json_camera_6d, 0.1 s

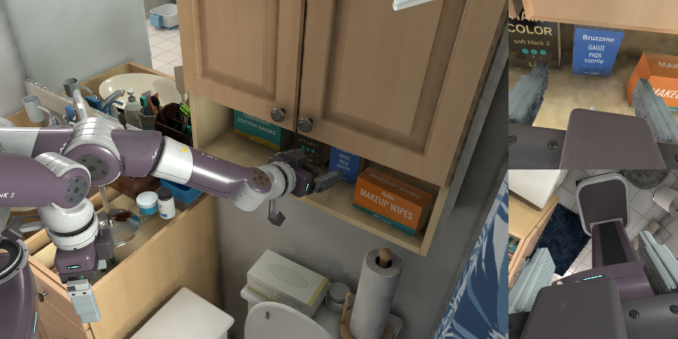R -260 191 746, -1 79 62, 17 61 -78, 94. L 137 -8 1002, 65 -19 74, 73 44 -52, 94. Camera 703, 1 -79 -61
{"right": {"position": [-0.260, 0.191, 0.746], "rotation": [0.986, -0.099, 0.135, 0.167, 0.608, -0.777], "gripper": 0.094}, "left": {"position": [0.137, -0.008, 1.002], "rotation": [0.225, -0.876, -0.427, 0.729, 0.442, -0.523], "gripper": 0.094}}

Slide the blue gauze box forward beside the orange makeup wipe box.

{"right": {"position": [-0.260, 0.191, 0.746], "rotation": [0.986, -0.097, 0.136, 0.167, 0.607, -0.777], "gripper": 0.094}, "left": {"position": [0.159, -0.018, 1.018], "rotation": [0.147, -0.870, -0.470, 0.748, 0.409, -0.523], "gripper": 0.094}}
